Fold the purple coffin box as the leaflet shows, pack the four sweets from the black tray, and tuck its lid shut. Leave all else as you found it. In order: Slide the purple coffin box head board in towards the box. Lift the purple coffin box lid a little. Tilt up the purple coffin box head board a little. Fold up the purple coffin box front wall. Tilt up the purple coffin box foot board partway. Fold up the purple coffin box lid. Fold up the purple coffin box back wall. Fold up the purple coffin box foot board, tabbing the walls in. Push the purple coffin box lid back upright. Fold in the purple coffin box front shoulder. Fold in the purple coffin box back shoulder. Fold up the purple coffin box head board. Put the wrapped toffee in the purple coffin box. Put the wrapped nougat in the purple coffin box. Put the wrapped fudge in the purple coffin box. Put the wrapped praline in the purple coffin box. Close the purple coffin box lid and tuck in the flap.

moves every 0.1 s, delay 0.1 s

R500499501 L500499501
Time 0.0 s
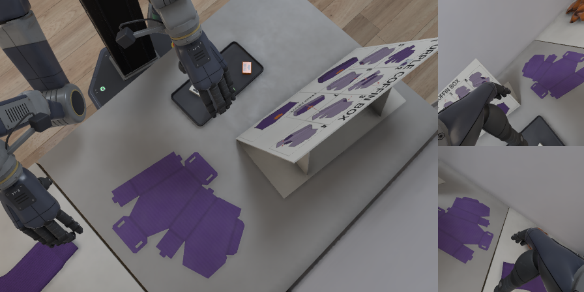C575 R423686270500600500556500417096t515488623i521606624m504606625r487607622l472604602e410699328 L491684331500600500444500583096t515512623i521394624m504394625r487393622l472396602e469700388

R500497501 L500497501
R500490502e500491500 L500491502e500491500
R500482502e500483501 L501483502e501483501
R500476501e500478499 L501477502e500478499
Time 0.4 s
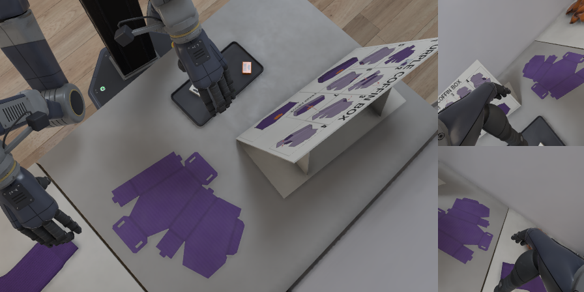C575 R423682270500600500556500417096t515488623i521606624m504606625r487607622l472604602e410697328 L490681330500600500444500583096t515512623i521394624m504394625r487393622l472396602e469698387

R500475501e501477497 L500475502e500477496
R500477501e501478498 L500476501e500478497
R501478501e500480500 L500479501e500479499
R501479502e500480500 L500480501e500480500
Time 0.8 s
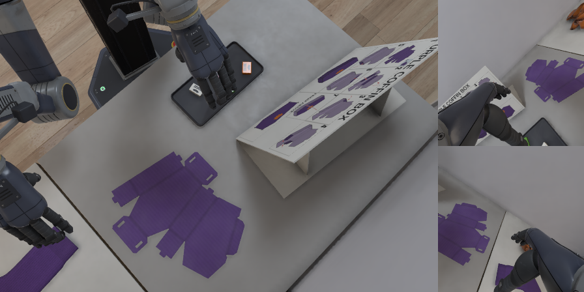C575 R423672270500600500556500417096t515488623i521606624m504606625r487607622l472604602e410687327 L491670331500600500444500583096t515512623i521394624m504394625r487393622l472396602e469688386

R500481502e500481501 L500481502e501481501
R500486502e499484505 L501486502e501485506
hold
L500499501
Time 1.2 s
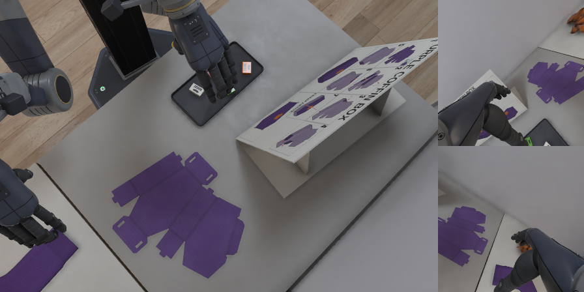C575 R423665270500600500556500417096t515488623i521606624m504606625r487607622l472604602e410679328 L491663331500600500444500583096t515512623i521394624m504394625r487393622l472396602e469680387

hold
hold
hold
B500499500
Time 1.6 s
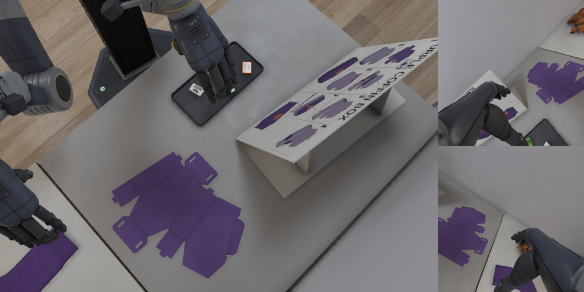C575 R423665270500600500556500417096t515488623i521606624m504606625r487607622l472604602e410679328 L491663330500600500444500583096t515512623i521394624m504394625r487393622l472396602e469679388

B499493500
B497482499
B494471498
B492461497
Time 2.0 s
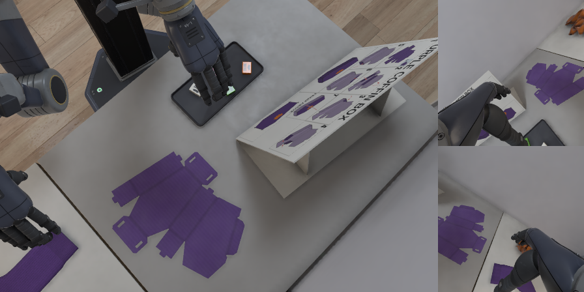C575 R419665268499600500556500417096t515488623i521606624m504606625r487607622l472604602e406679327 L487663329499600500444500583096t515512623i521394624m504394625r487393622l472396602e465679386

B491453497
B491447497
B490444497
B490444497
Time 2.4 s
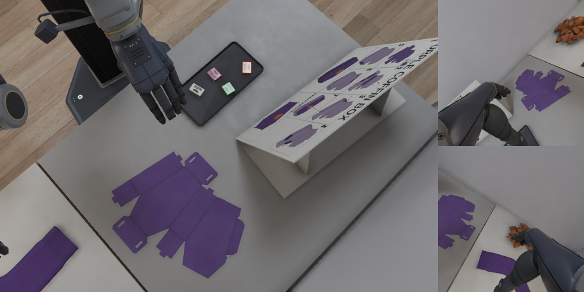C575 R396665259500600500555500416096t515488623i521606624m504606625r487607622l472604602e387679319 L464663319500600500445500584096t515512623i521394624m504394625r487393622l472396602e446679378

B490446497
B491450497
B492457497
B494466497
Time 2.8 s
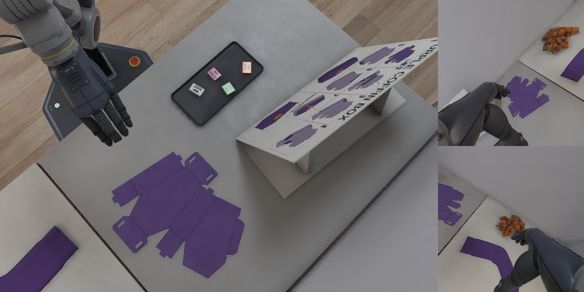C575 R372665250500600500554500416096t515488623i521606624m504606625r487607622l472604602e363679310 L441663309500600500446500584096t515512623i521394624m504394625r487393622l472396602e423679368

B495476498
B497487500
hold
hold
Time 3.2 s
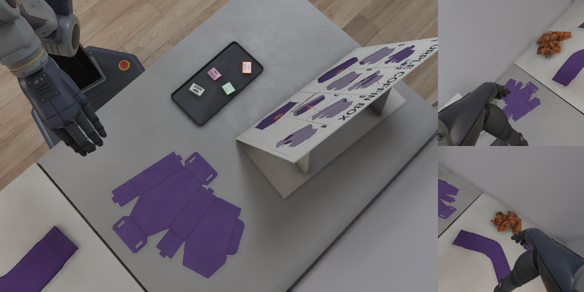C575 R363665246500600500554500416096t515488623i521606624m504606625r487607622l472604602e352679305 L432663305500600500446500584096t515512623i521394624m504394625r487393622l472396602e412679363

hold
hold
hold
hold
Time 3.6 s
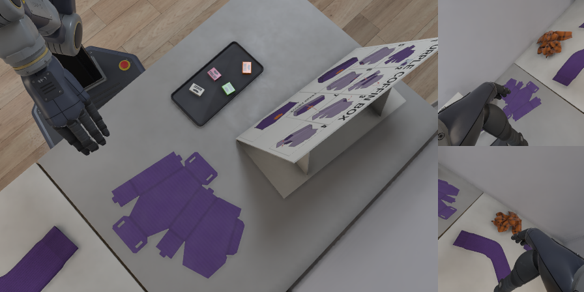C575 R364665247500600500554500416096t515488623i521606624m504606625r487607622l472604602e352679305 L433663306500600500446500584096t515512623i521394624m504394625r487393622l472396602e413679363

hold
hold
R506502502t500503501i500497501m500496500r500497500l500498501 L505504504500504500500
R512507503500499500500t500508502i500496501m500498500 L509509507500508500500
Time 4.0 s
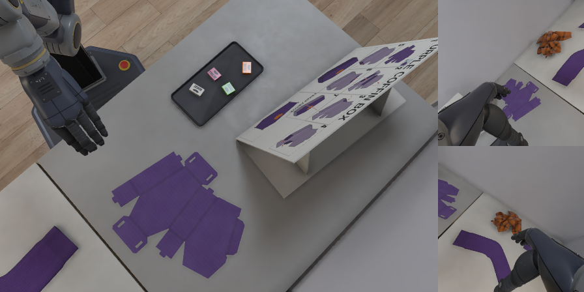C575 R364665246500600500554500416096t515488623i521606624m504606625r487607622l472604602e352679305 L433663306500600500447500585096t515512623i521394624m504394625r487393622l472396602e412679363

R523514504500498500500t500503501i500497501m500497500r500497500 L516516513500515500500
R533520505499498500500t500511503i500494502m500496501 L524524519500522500500
R542525507499497500500t500498499i500501500m500499500 L531530523500528500500
R546529508499497500500 L534533525499531501500
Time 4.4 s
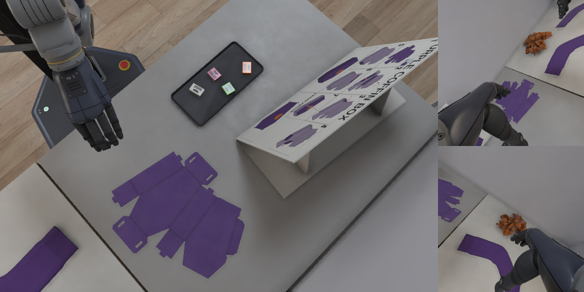C575 R375673248500600500556500417090t515496625i521600626m504602626r488603622l472602603e354682311 L441672312500600501472499596096t515512623i521394624m504394625r487393622l472396602e418685371

R547530507500497500500 L534534525499532501500
R547530507500497499500 L532533524500531500500
R547530506499497499500 L527528520500526500500
R546530506499497499500 L521522516499521500500
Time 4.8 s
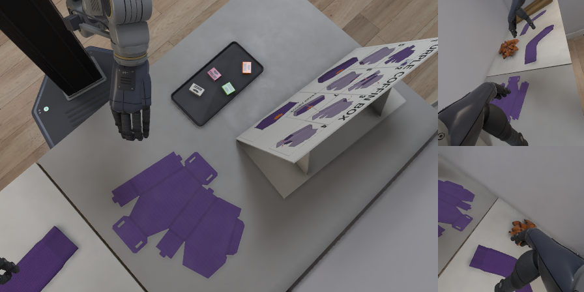C575 R397687251500600500560500420096t515492624i521603625m504603625r488603622l472602603e356687321 L456687322500600500519500598096t515512623i521394624m504394625r487393622l472396602e426690383

R546530507499497499500 L514515511499515500500
R546530507499497500500 L508509507500509500500
R546530506499497500500
R547530506499497499500 L500500501
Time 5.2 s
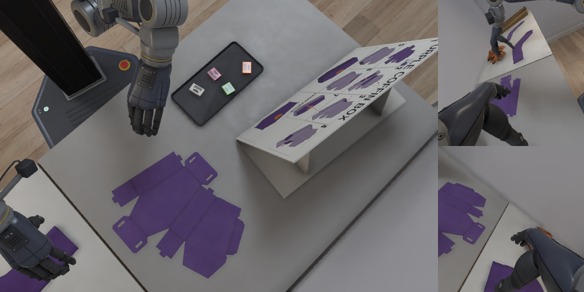C575 R418701253500600500564500423096t515491624i521603625m504603625r488603622l472602603e358688325 L462694326499600500538500592096t515512623i521394624m504394625r487393622l472396602e429691384

R547529506499497499500
R546529506499497499500
R541528506499497499500
R535527505
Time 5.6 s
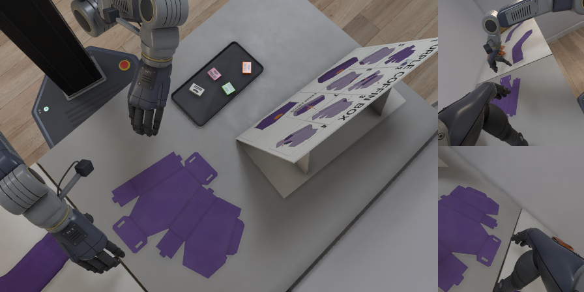C575 R439715256500600499568499426096t515491624i521603625m504603625r488603622l472602603e363686325 L462694326500600500538500592096t515512623i521394624m504394625r487393622l472396602e429691384

R521522502500499499500
R508517501
R502510500
R500506500
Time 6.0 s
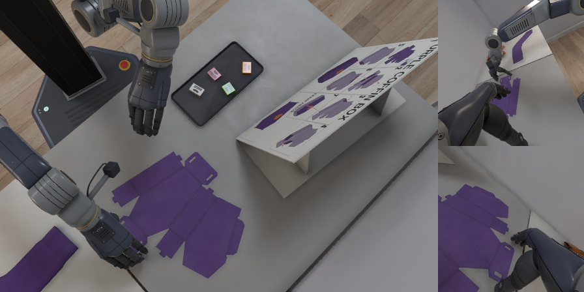C575 R447724257500600499569499428096t515491624i521603625m504603625r488603622l472602603e367684324 L462694326500600500538500593096t515512623i521394624m504394625r487393622l472396602e429691384

hold
hold
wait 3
R498499501 L499499501
hold
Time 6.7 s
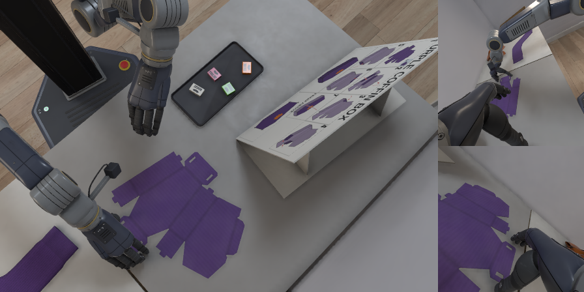C575 R447725257501600499569499427096t515491624i521603625m504603625r488603622l472602603e367684324 L462694326500600500538500593096t515512623i521394624m504394625r487393622l472396602e429691384

hold
hold
R499500501 L499500501
R499504501
R500505500
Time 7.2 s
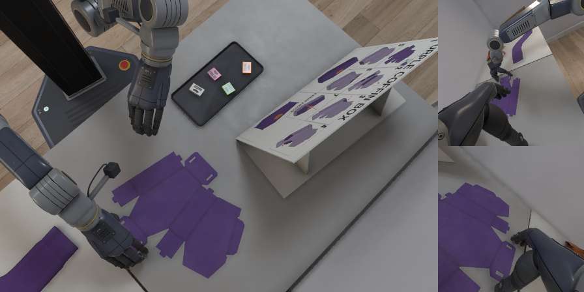C575 R447726257501600499569499427096t515491624i521603625m504603625r488603622l472602603e367684324 L462694326500600500538500593096t515512623i521394624m504394625r487393622l472396602e429691384

R500503500
R499502501
hold
Rt500511501i500493500m500491500r500492500l500496502
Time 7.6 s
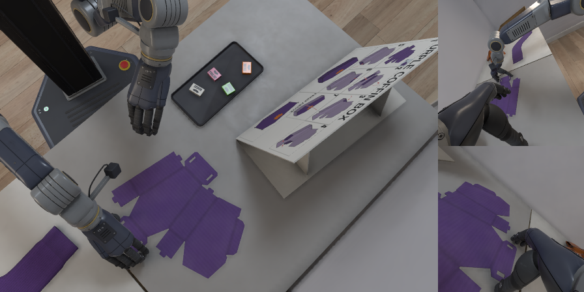C575 R447727257501600499569498427096t515491624i521603625m504602625r488603622l472602603e367684324 L462694327500600500538500593096t515512623i521394624m504394625r487393622l472396602e429691384

Rt500515501i500489500m500488500r500488500l500493503
Ri500489499m500487500r500488500
Rt500513500i500490499m500488500r500488500l501495503
Rt500499500i500502500m500488500r500489500l501490503
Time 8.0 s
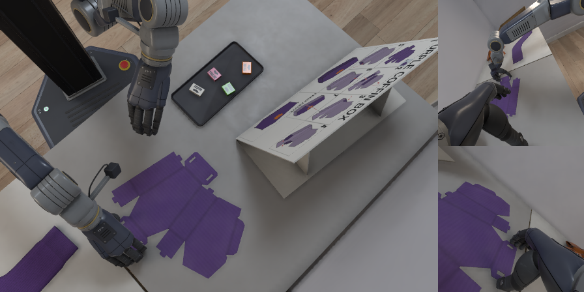C575 R447727257501600499569499427077t515500624i521592625m504592625r488591622l472596606e367684324 L462694327500600500538500593096t515512623i521394624m504394625r487393622l472396602e429691384

Rt500507500i500497500m500497500r500495500
R498502501t500508500i500497500m500497500r500498500l500492502
Ri500494500
R497501503
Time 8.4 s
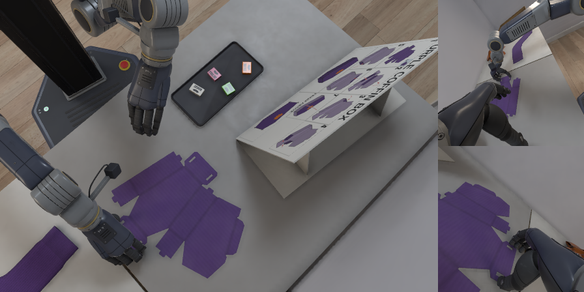C575 R447726257501600499569499428069t515504624i521587625m504589625r488583622l473586609e367684324 L462694327500600500538500593096t515512623i521394624m504394625r487393622l472396602e429691384

R495501505500501500500
R490502509
R483502515500502500500
R477502521500504500500
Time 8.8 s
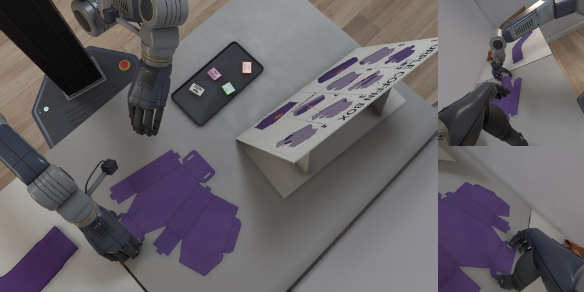C575 R444726259501600499568498427068t515505624i521588625m504590625r488583622l472585609e365686326 L462694326500600500538500593096t515512623i521394624m504394625r487393622l472396602e429691384

R473502525500504500500
R472502526500504501500
R471502526500505501500
R471502527500505500500
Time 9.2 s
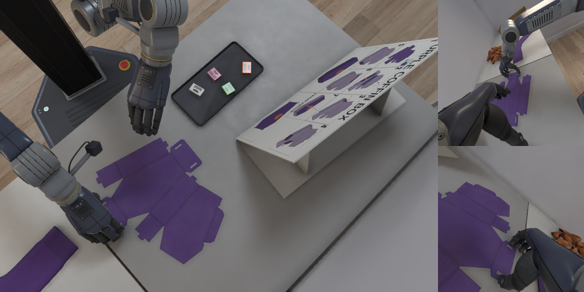C575 R433726270501600498563498422068t515506624i521588625m504590625r488583622l472585609e355691335 L462694327500600500538500593096t515512623i521394624m504394625r487393622l472396602e429691384

R471502527501504500500
R472503526501504501500
R473503525500504501500
R475503524500504500500
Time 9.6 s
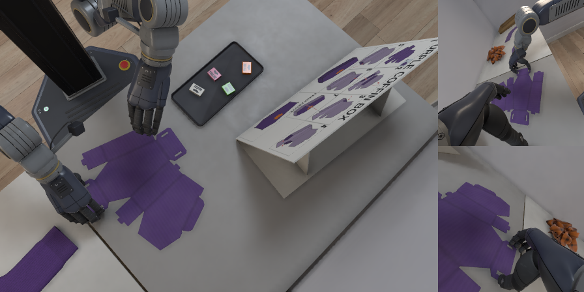C575 R421726281501600498558498418068t515506624i521588625m504590625r488583622l472585609e344694345 L462694327500600500538500593096t515512623i521394624m504394625r487393622l472396602e429691384

R478503520500503500500
R483502515500502501500
R489502510
R494502505500501500500
